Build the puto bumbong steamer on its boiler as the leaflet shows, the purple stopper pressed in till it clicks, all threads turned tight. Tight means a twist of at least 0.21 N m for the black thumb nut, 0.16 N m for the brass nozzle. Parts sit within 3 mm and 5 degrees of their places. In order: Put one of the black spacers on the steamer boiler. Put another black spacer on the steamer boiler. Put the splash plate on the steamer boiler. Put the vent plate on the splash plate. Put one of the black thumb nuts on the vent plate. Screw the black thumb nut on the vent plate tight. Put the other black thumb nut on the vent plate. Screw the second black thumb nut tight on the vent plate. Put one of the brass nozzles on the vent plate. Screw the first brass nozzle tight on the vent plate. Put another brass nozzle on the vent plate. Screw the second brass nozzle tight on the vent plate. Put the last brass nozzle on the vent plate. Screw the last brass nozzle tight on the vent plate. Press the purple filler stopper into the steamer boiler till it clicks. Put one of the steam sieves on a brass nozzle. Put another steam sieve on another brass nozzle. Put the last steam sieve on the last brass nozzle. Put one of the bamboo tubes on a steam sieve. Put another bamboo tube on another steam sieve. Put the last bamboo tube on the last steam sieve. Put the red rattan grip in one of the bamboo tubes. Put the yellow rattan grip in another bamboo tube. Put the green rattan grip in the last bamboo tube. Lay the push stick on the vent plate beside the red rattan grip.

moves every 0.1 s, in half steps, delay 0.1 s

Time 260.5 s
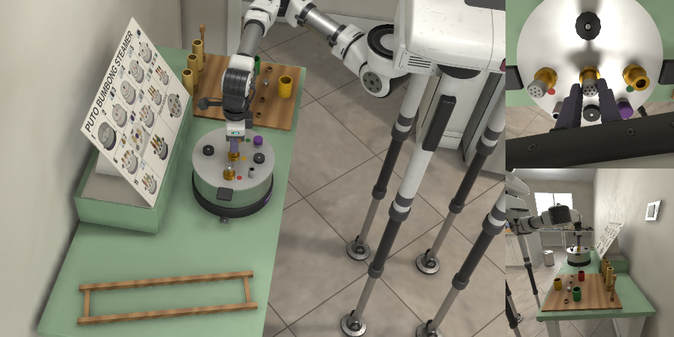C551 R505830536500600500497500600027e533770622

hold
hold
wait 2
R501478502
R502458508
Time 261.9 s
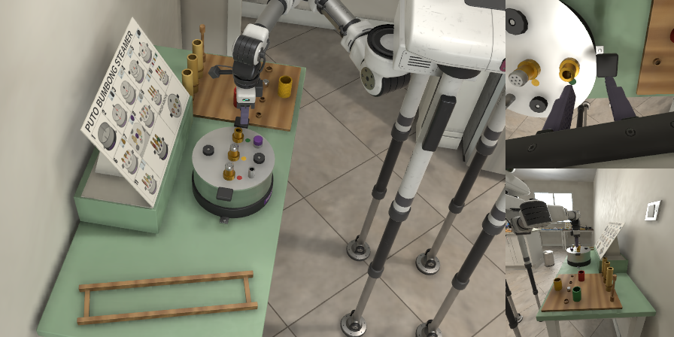C551 R512826566500600499497501600041e561772646

R524534599
R522534600
R523536597
R523536597
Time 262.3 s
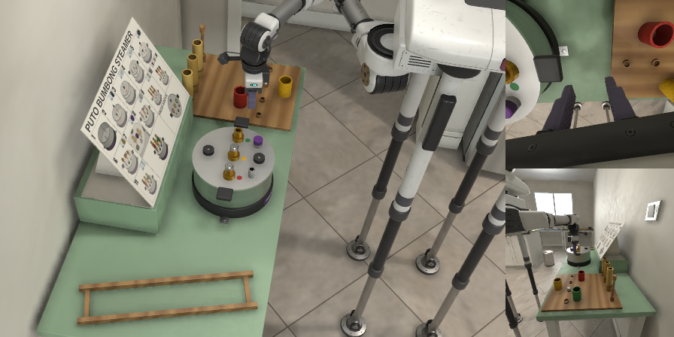C551 R517834588500600500497500600041e583778654

R524534599
R522534600500500500500
R522534600e584528505
R524536599
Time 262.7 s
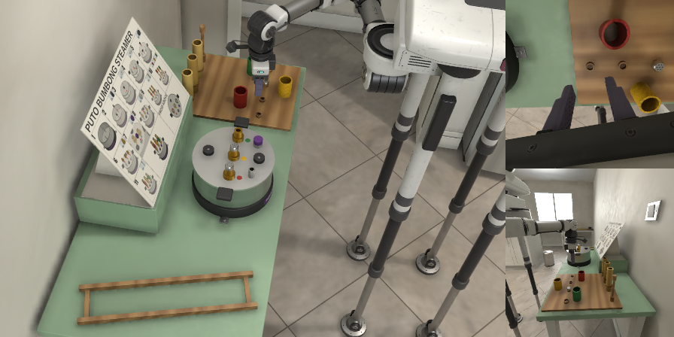C551 R523841610500600499497501600041e603783657

R523536597
R522536595
R520536586
R517536569
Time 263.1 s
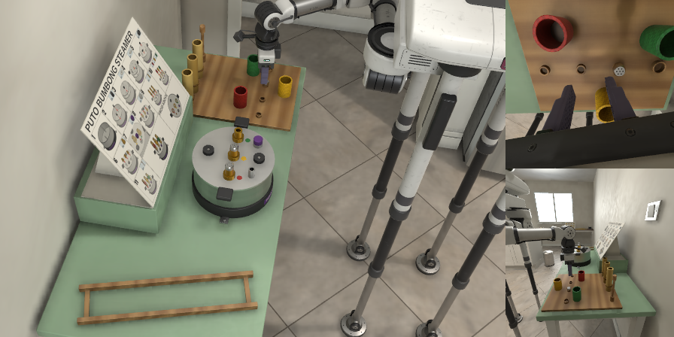C551 R528849630500600499497501600041e616787655

R509534542
R504528518
R500518504
hold
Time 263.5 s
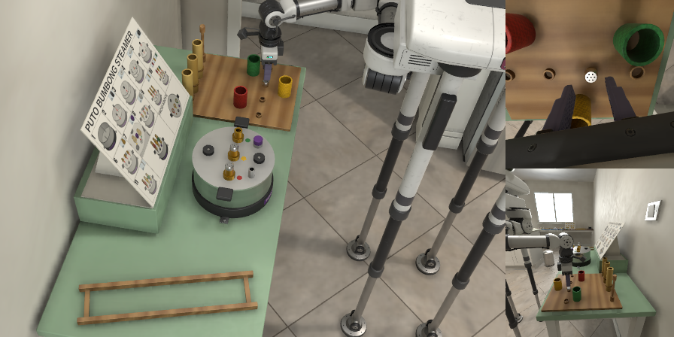C551 R530856638500600500497500600041e619789655

hold
hold
hold
R500520500
R500540500
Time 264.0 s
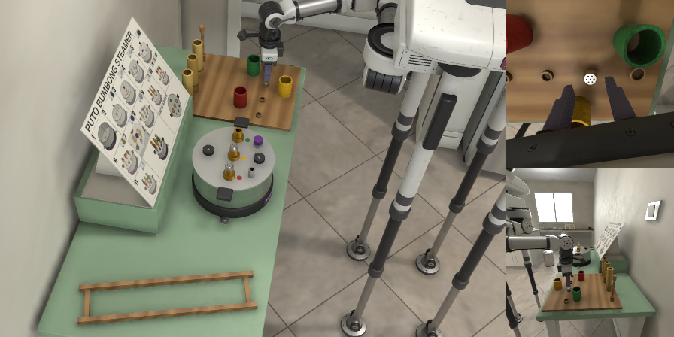C551 R530858638500600500497500600041e618790655

R500542500
R502532499
R500518500
hold
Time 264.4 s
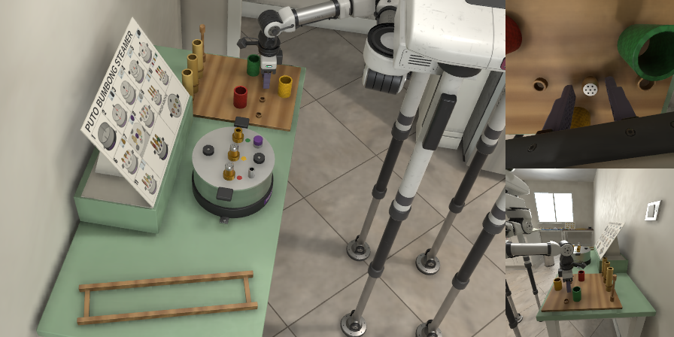C551 R530865638500600500497500600041e618793655

R500500500
R500498500500500500460
hold
R500500500
hold
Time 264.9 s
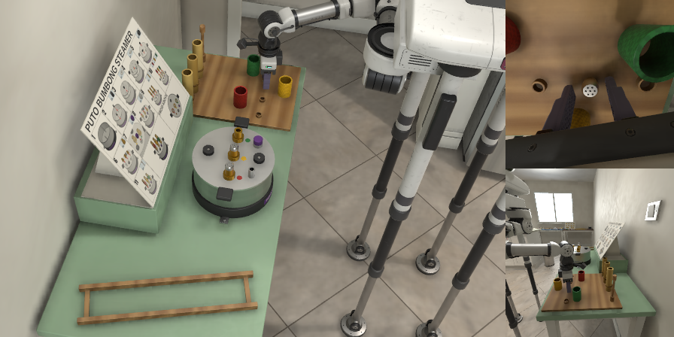C551 R530865638500600500497500600040e618793655

hold
hold
hold
hold
R501476497e503494501
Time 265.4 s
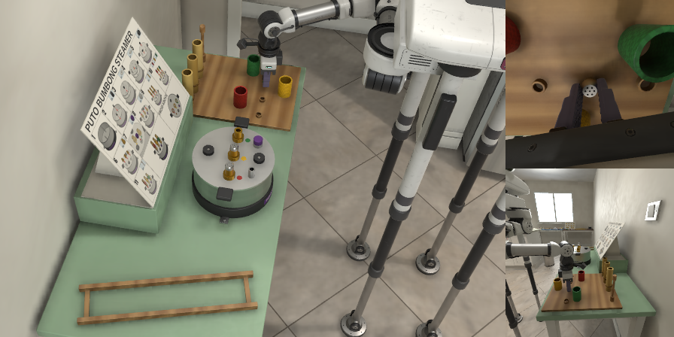C551 R530865638500600500497500600021e618793655

R498454490e504484503
R491446467e486480504
R485450441
R481454421
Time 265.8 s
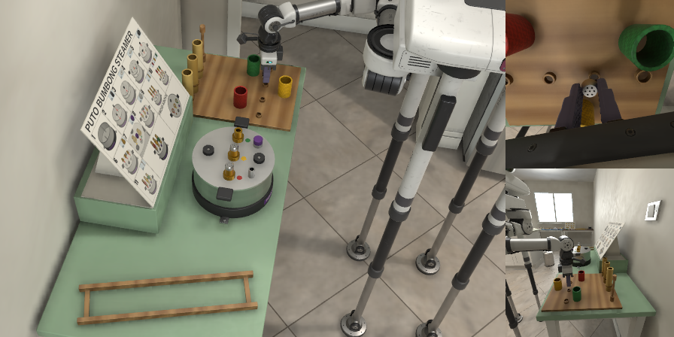C551 R529856633500600500497500600021e615789656

R478456411
R477458407
R477458407
R477456407
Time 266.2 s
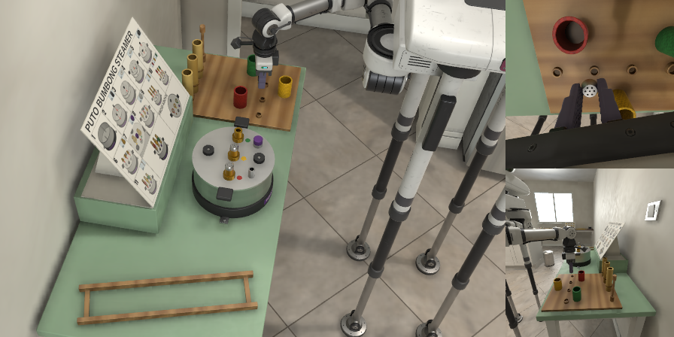C551 R524846614500600500497500600021e602785657

R477456407
R477458407e413484490
R477458407
R476458405
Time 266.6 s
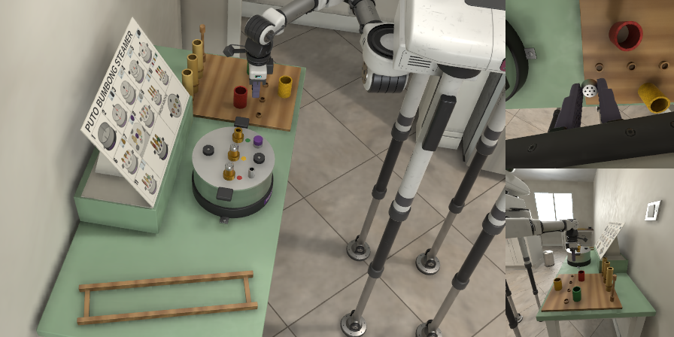C551 R518837594500600500497500600021e583780654

R477458407
R477460407500500500500
R475460408
R475460408
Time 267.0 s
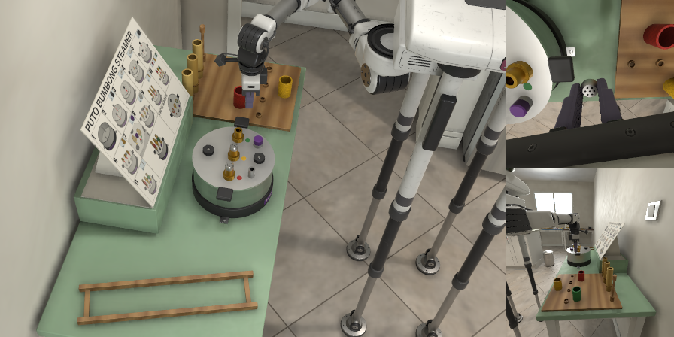C551 R513828574500600500497500600021e562773647

R477460413
R481466427
R485474443
R491496467e471498476
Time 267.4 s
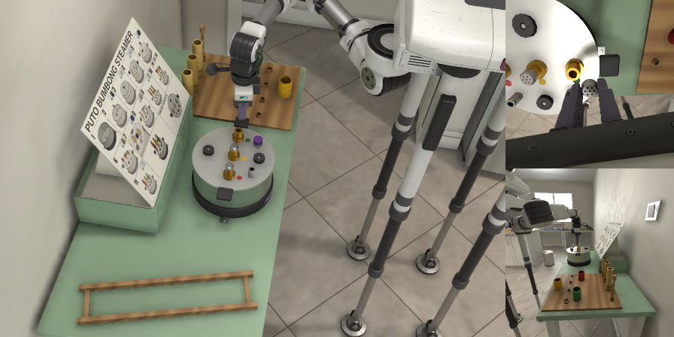C551 R509820556500600500497500600021e548767636

R497514484e484514490
R499514494e495510498
Re496504497
hold
